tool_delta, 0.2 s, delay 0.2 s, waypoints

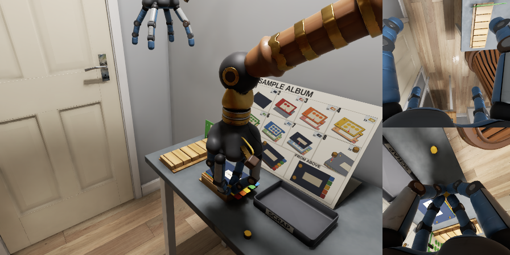R 95 394 465, 0 100 0, -80 0 60, 11, tips 0 -14 177, 15 -1 178, 0 16 178, -16 -1 178. L -107 104 926, 0 100 0, 97 0 -23, 195, tips 0 110 179, 110 0 179, 0 -110 179, -110 0 179. Base. Camera 496, 0 45 89, 100 0 0

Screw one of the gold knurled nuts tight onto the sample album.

R477531496500500468489t500519488i471502480m500470479r529502480 L501500500500500500500 B500500500
